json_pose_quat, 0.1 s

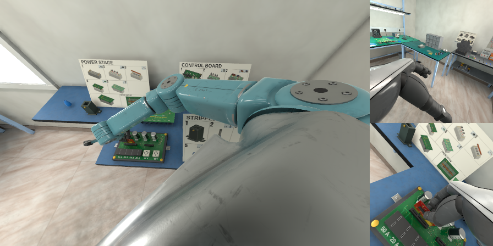R 510 -25 869, -7 11 -99, 80 -59 -12, 0, tips 15 40 123, 20 54 124, 4 51 125. L 421 297 1185, 76 11 -64, 15 -99 0, 96, tips 15 12 123, 21 -106 124, 4 -106 125. Base. Head -44 56. Camera 90 -49 1448, 40 -38 -83, -69 -72 0
{"right": {"position": [0.510, -0.025, 0.869], "rotation": [0.063, -0.892, -0.448, 0.007], "gripper": 0.000, "thumb": [0.015, 0.040, 0.123], "index": [0.020, 0.054, 0.124], "middle": [0.004, 0.051, 0.125]}, "left": {"position": [0.421, 0.297, 1.185], "rotation": [0.031, -0.904, -0.066, -0.421], "gripper": 0.096, "thumb": [0.015, 0.012, 0.123], "index": [0.021, -0.106, 0.124], "middle": [0.004, -0.106, 0.125]}, "base": [0.000, 0.000, 0.000], "head": [-0.762, 0.979]}

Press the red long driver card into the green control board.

{"right": {"rotation": [0.063, -0.891, -0.449, 0.005], "thumb": [0.016, 0.045, 0.121], "index": [0.021, 0.051, 0.123], "middle": [0.004, 0.048, 0.123]}}
